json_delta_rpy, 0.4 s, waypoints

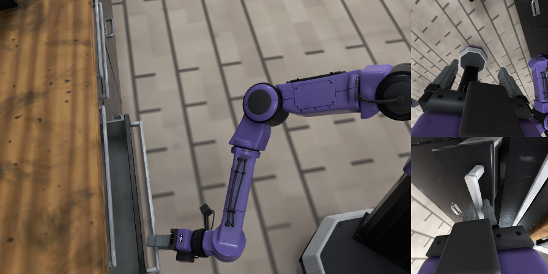R 504 -584 83, 37 -81 -45, 34 -34 88, 20. L 489 -35 438, 0 0 -100, 0 -100 0, 94. Camera 734 -268 1165, -44 -31 -84, -57 82 0

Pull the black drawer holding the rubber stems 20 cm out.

{"right": {"position": {"x": -56.1, "y": 55.8, "z": -1.2}, "rotation": {"roll": 0.1, "pitch": 0.4, "yaw": 0.0}, "grip": 0.00}, "left": {"position": {"x": -1.2, "y": 1.2, "z": 0.8}, "rotation": {"roll": -0.1, "pitch": -0.1, "yaw": 0.0}}}
